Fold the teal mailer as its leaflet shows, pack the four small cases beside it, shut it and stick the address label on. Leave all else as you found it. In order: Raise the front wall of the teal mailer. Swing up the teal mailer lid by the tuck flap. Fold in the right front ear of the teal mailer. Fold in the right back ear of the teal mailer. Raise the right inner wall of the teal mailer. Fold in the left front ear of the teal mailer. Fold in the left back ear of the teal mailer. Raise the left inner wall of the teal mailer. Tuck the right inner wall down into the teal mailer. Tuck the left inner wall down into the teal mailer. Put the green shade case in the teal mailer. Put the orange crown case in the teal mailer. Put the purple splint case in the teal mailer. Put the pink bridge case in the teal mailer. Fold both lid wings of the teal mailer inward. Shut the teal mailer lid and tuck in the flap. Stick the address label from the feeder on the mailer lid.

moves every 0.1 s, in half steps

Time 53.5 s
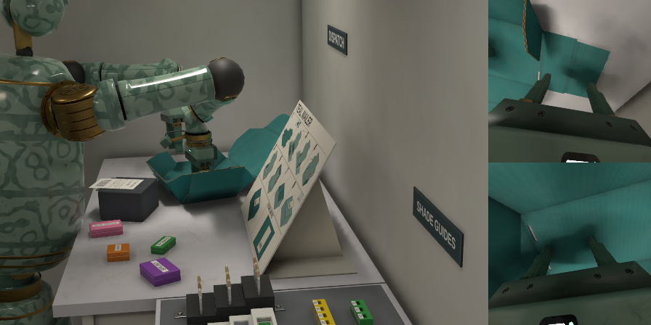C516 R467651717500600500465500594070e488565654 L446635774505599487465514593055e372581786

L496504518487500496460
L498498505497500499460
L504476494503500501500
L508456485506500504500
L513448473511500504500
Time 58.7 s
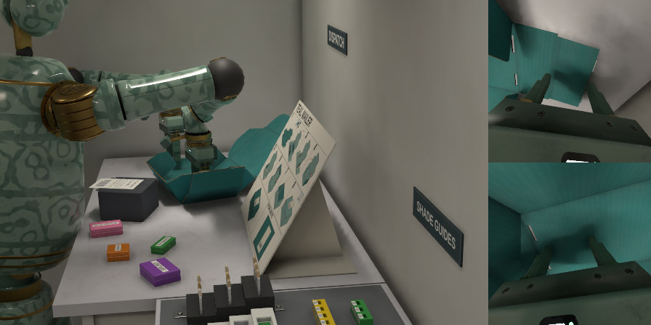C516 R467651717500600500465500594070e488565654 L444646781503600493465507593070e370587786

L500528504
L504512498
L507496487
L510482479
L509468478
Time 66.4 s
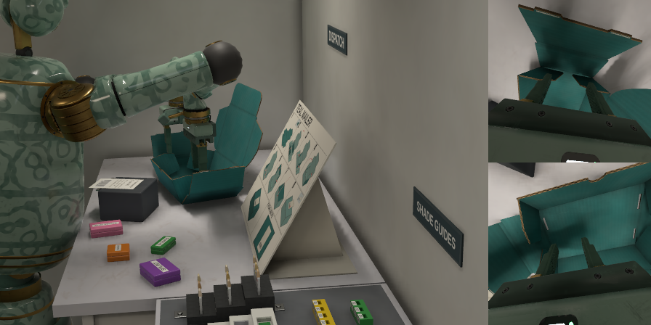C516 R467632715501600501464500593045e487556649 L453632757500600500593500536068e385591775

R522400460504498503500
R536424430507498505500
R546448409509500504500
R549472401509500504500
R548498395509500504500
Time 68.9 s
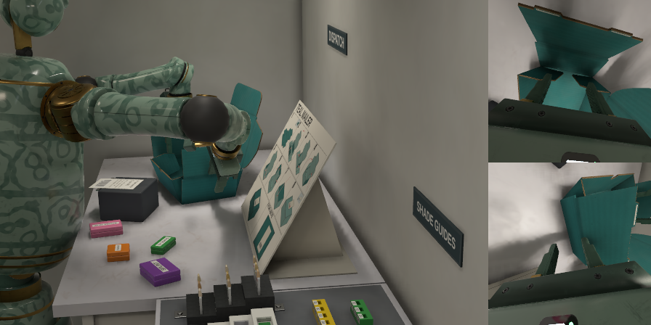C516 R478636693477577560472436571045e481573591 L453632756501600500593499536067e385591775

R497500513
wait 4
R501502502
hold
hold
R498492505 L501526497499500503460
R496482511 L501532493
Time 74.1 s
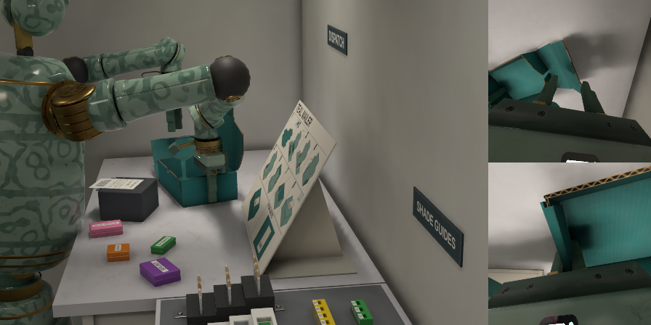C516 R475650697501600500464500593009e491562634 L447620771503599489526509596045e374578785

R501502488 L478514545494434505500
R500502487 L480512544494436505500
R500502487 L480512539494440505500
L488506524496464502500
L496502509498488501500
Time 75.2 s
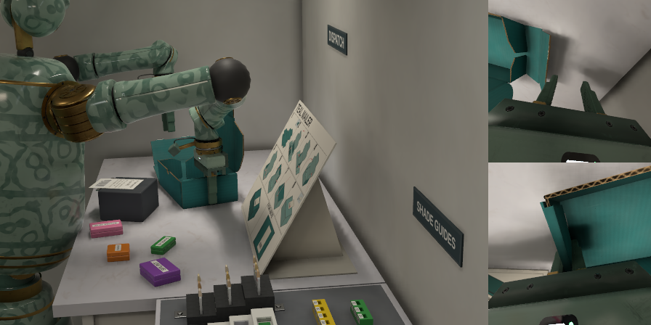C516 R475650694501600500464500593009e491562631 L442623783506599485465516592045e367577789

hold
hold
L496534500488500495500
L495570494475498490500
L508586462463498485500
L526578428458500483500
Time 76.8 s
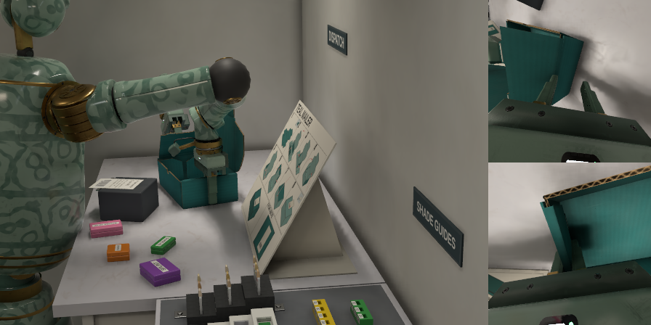C516 R475650694501600500464500593009e491562631 L452635753523577440472564571045e367598786

L502484490
L506470481
L511480472
L512498467503500501500
L513512469508500503500
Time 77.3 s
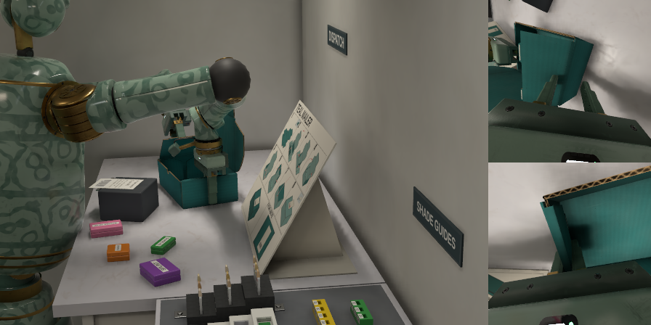C516 R475650694501600500464500593009e491562631 L454631748523577441472563572045e370596785

L511520472517500507500
L507526478536500513500
L505528488553500520500
L501532497559500524500
L499536503556500523500
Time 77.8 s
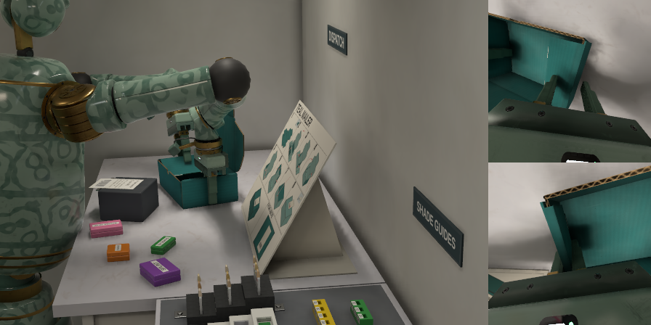C516 R475650694501600500464500593009e491562631 L456638743511596473465529589046e381588779

L496544506548500519500
L497548508537500515500
L498532505520500508500
L499510503
hold
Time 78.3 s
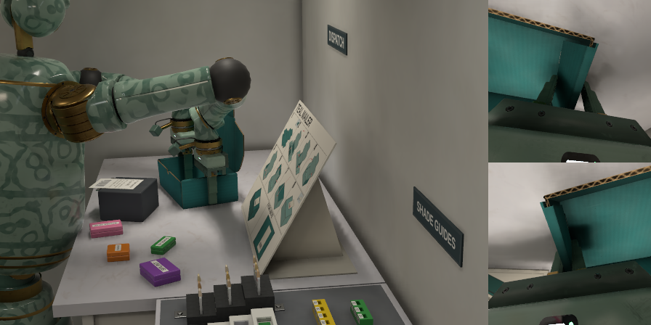C516 R475650694501600500464500593009e491562631 L456647745500600500464500593046e389585772

hold
L497500504501500502463
L496498506
hold
L498504505
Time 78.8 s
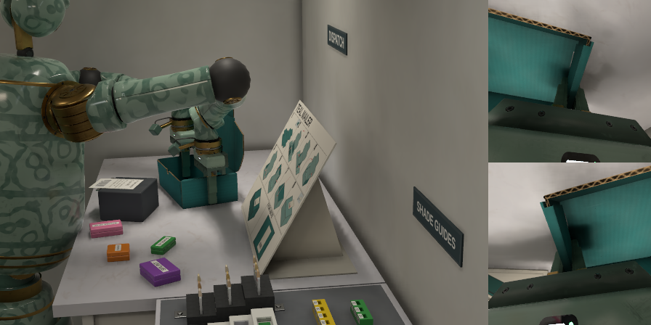C516 R475650694501600500464500593009e491562631 L455646745500600499464501593009e388585773

L499518503502500499497
L499532503
L499534503
L497530504501500502505
L496522502
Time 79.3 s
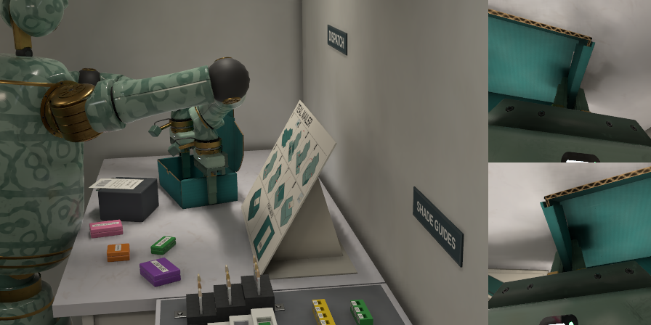C516 R475650694501600500464500593009e491562631 L455647745501600500464501593010e388586773

L498516501
L498510501
hold
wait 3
R502498499500500500519 L498506501
R502488499 L497502499
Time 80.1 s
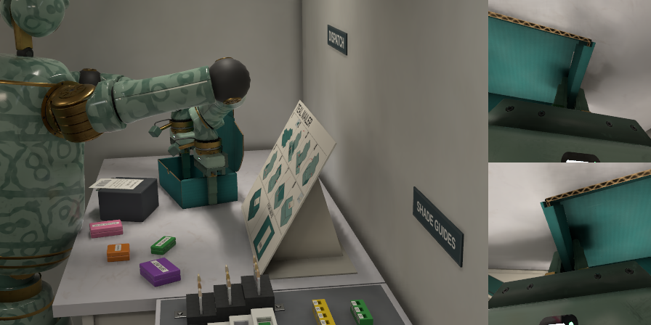C516 R475650694501600500464501593027e491562631 L455648745501600500464501593009e388586773

R500454500
R498422501
R497410499
R497412495500502500500
R492422479504512491500
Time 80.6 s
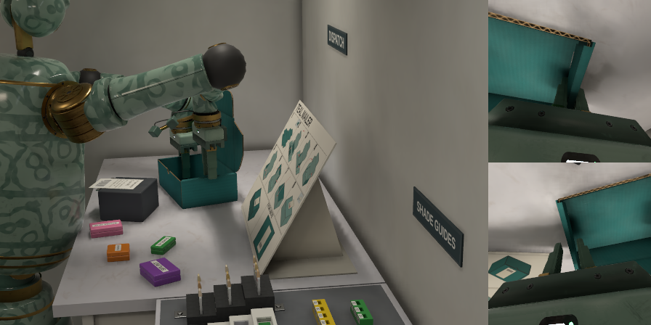C516 R475631694501600500465500594028e488553626 L455648745501600500464500593009e388586773

R489434465509520482500 L500502500
R493462472507514487500
R497490490
hold
hold
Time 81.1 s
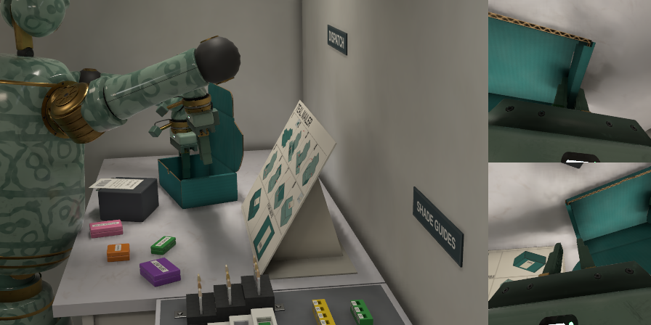C516 R473622689510599505474498596028e486550618 L455648745501600500464500593009e388586773

hold
hold
R497498499
hold
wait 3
L497502504 B499500499
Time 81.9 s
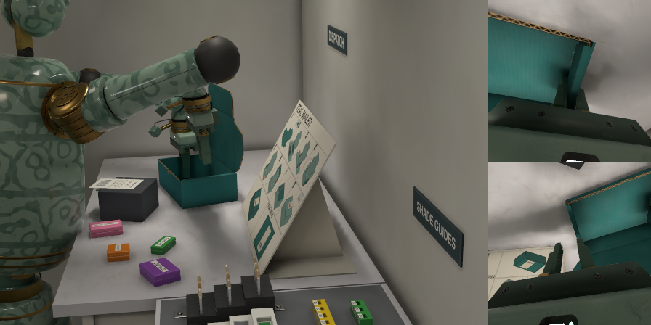C516 R473622688509599504474498596028e486549618 L455648746501600500464500593009e388586773

L496502506501498502500 B498499498
R497498499499500498500 L495502512 B498498496
L496502513501498502500 B497498495
R500500500 L496502518500496500500 B496498494
L493502522 B495497493
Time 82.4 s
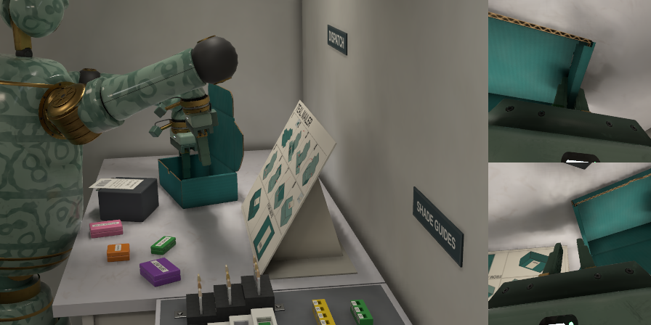C516 R473622684510599504475499597028e485549615 L455648746501600500464500593009e388585772

L492502524501496502500 B494496492
L491502527501496502500 B493496491
L490502530500496500500 B492496490
L490502534500496500500 B492496489
L489502537501496502500 B491495488
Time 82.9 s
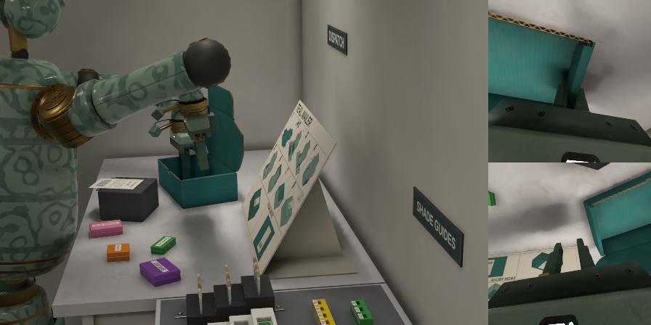C516 R472622675510599503479499598028e482549606 L455648746501600500464500593009e387585770

L487502540501494502500 B490494487
L488502542501494502500 B490494486
L487502545500494500500 B490494485
L486502547500492500500 B489494484
L485502550501492502500 B488493483
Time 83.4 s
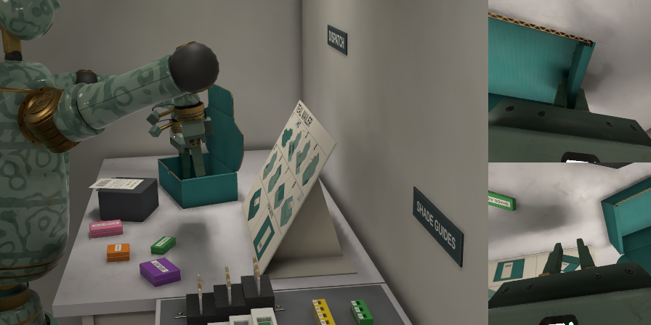C516 R471622662510599503485499599028e476549592 L455648746501600500464500593009e386585767

L485502550501492502500 B487493483
L484502553500492500500 B487493483
L483502556500492500500 B487493482
L484502557501492502500 B487492481
L484502557501492502500 B486492481
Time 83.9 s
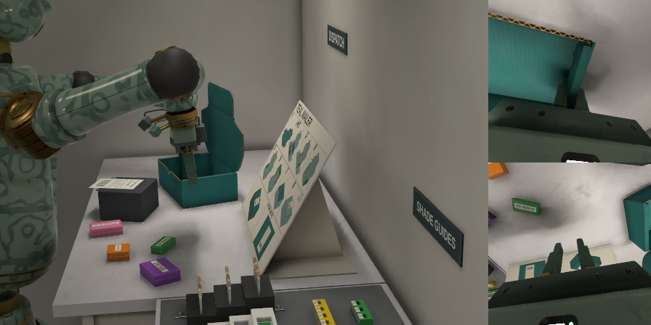C516 R468622648511599502491499600028e469549576 L455648746500600500464500593009e385586763

L482502558501492502500 B486492480
L481502559500492500500 B486492480
L483502560500492500500 B485492480
L483502560501492502500 B485492480
L482502561501492502500 B485492480
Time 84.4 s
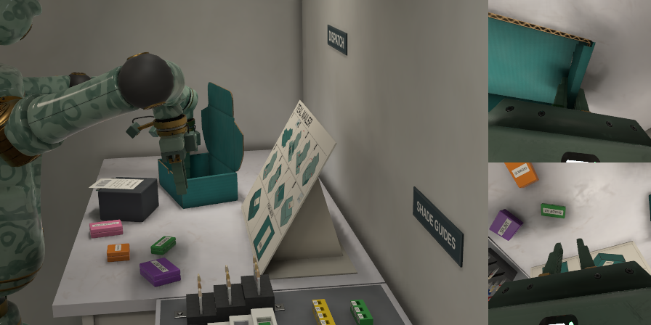C516 R463622629511599501500499600028e459549559 L455648746500600500464500593009e384586757

L482502561500492500500 B485492480
L482502561500492500500 B486492480
L482502561501490502500 B486492480
L483502560501490502500 B486492480
L482502558501492502500 B486492480
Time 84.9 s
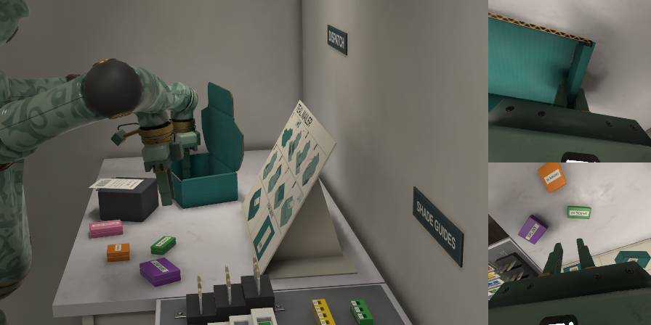C516 R458622612511599500508499600028e447549543 L455648746500600500464500593009e383586750

L482502558500492500500 B486492481
L484502557500492500500 B486492481
L483502556501492502500 B487492482
L484502553501492502500 B487493482
L485502550500494500500 B487493483
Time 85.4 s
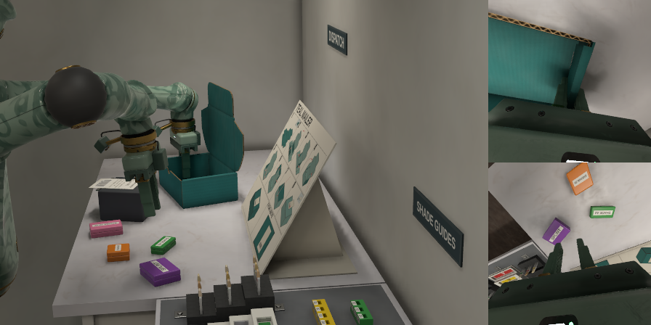C516 R452622598511599500514499599028e436549528 L455648746500600500464500593009e383586743

L484502548500494500500 B488493484
L486500547501494502500 B489494484
L488500547501494502500 B489494485
L488502542500494500500 B490494486
L489502539500494500500 B491495487
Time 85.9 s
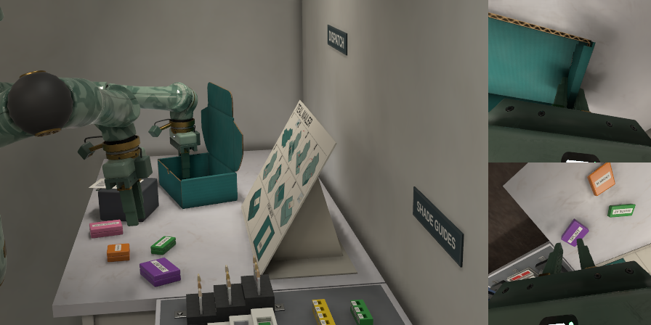C516 R446622585511599499520499598028e425549517 L455648746501600500464500593009e383586736

L489500537501494502500 B491495488
L490500534501494502500 B491495489
L491500531 B492496490
L491500527501496502500 B494496491
L492500524 B495497492
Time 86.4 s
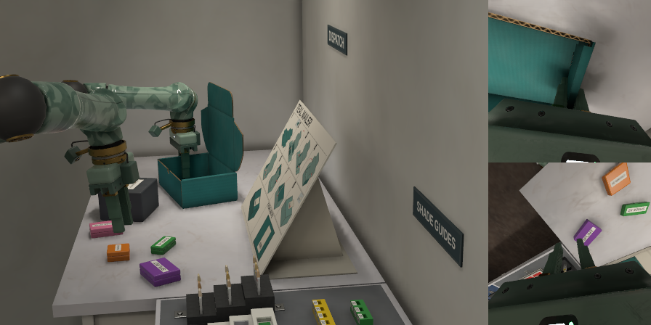C516 R440622576511599498524499597028e418549509 L455648746500600500464500593009e384586731

L495502521500498500500 B495497493
L494502519500496500500 B495497494
L494500514 B496498495
L496500511 B498499496
B499499497
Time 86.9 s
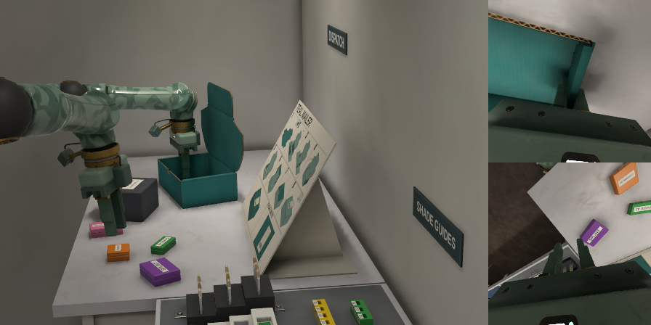C516 R438622573511599498526499596028e414549506 L455648746500600500464500593009e385586728

L499500503
hold
hold
R501500506500500500540 L501500497500502500500
R510510538499502498540 L508498480500512500500
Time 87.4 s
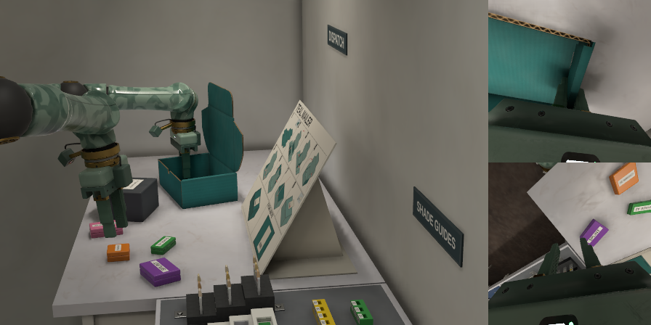C516 R438622573511599498526499596040e414549506 L455648746500600500464500593009e385586727

R521520572498506496540 L517498458500524500500
R527526589497508495520 L524500445500526500500
R528526591499506494500 L526500435500520500500
R527524589499506494500 L524498427500514500500
R526524588499506494500 L524498423500512500500
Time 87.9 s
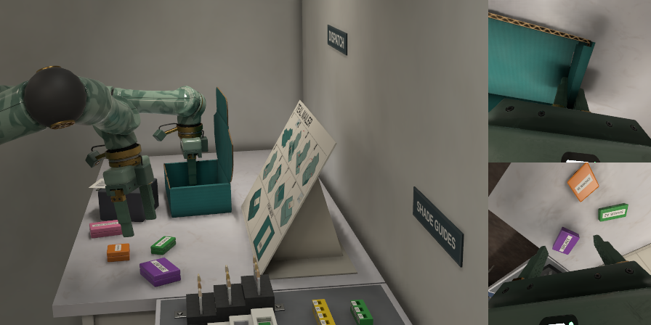C516 R446629598515599494533500594087e428550530 L462647728500600500484500599009e389587723

R526526590499506494500 L520500425
R526526590500508496500 L517500424500504500500
R527524589500508496500 L517498422
R525522584499506494500 L515498427
R515514551 L509500455500502500500
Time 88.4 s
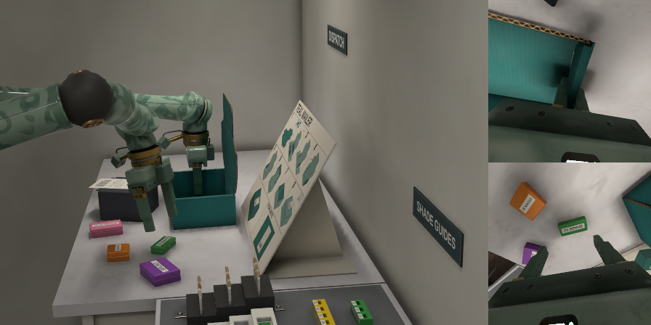C516 R453636620518598492539501592087e433555557 L466648709500600500487500599009e394588717

R505504518
hold
hold
L498498501
hold
R496510500500492500500
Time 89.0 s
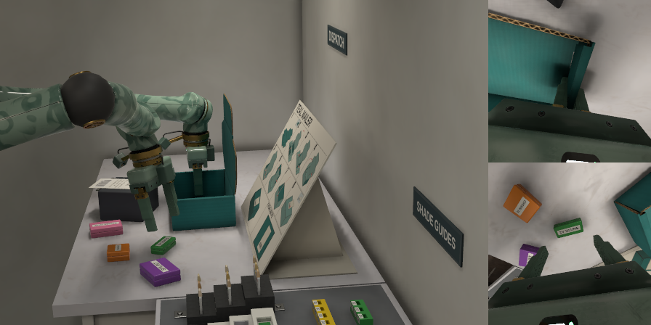C516 R454636622519598492539500592087e433556559 L467648707500600500488501599009e395588716

R492532502500476500500
R492552502500474500500
R496562500500486500500
R497550499
R498522501
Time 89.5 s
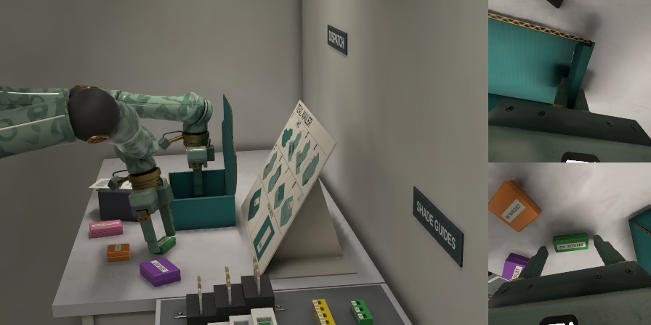C516 R453649622520598495525500597087e435564560 L467648707500600500488500599009e395588716

hold
hold
R499498498
hold
hold
R499498498
hold
R499498498
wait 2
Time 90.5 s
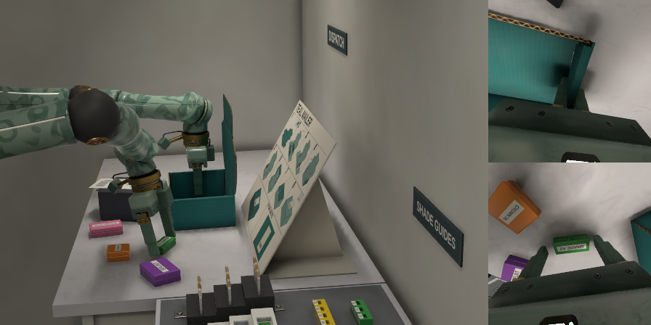C516 R453649622520598495525500597087e435564560 L467648707500600500488500599009e395588716

R498498501500500500471
hold
hold
hold
R499490498
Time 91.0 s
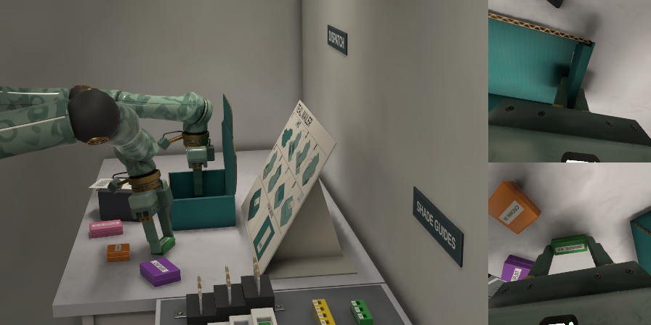C516 R452649622520598495525500597064e435564560 L467648707500600500488500599009e395588716

R499444498500500500492
R499398498 L498498496
R500394500500496500500 L502498477
R507416501500490500500 L506500450e512492483
R517454503500482500500 L510500414
